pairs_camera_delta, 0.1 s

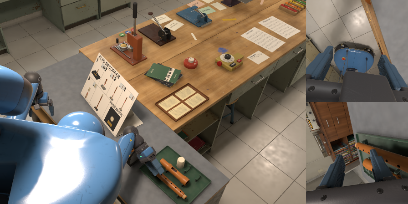R 24 331 1494, 58 81 -1, -40 30 87, 52. L -558 55 1577, -6 70 71, 99 -3 12, 94. Base. Camera 1409, 6 -70 -71

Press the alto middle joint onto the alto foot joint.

R: position x=+13 y=+5 z=-4 rotation rx=+6.0 ry=+3.6 rz=+6.1 | L: position x=+0 y=+0 z=+0 | base forward=+0 left=+0 turn_left=+0.0
